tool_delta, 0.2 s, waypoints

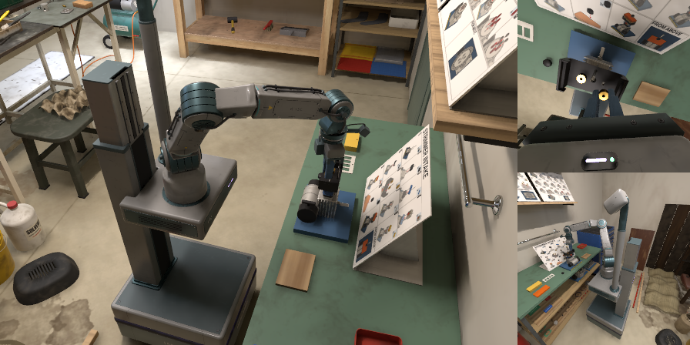R 203 788 963, 0 100 0, 12 0 -99, 16. Base. Camera 987, 0 63 77, 100 0 0

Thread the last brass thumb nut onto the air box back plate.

R503500504500500500495 B500500500
